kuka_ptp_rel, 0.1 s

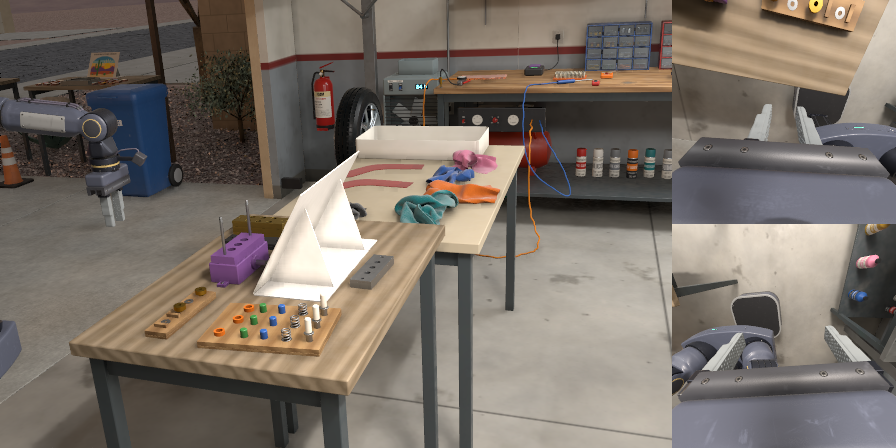R joints 18 -6 23 78 -18 109 0, 319 -303 379, 0 0 -100, 0 -100 0, 110. L joints -18 -3 -30 98 -21 81 -9, 347 375 222, 0 0 -100, 0 -100 0, 33. Torso joints 509. Base. Camera 1274 -1022 723, -25 91 -33, 97 24 -6

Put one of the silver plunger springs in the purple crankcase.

R: PTP_REL {A1 -0.06, A2 -0.01, A3 0.11, A4 0.02, A5 -0.02, A6 0.04, A7 0.15}
L: PTP_REL {A1 0.06, A2 0.01, A3 -0.09, A4 -0.02, A5 0.04, A6 -0.04, A7 -0.15}
SET_base({forward 13.8, left -16.2, turn_left 0.87})
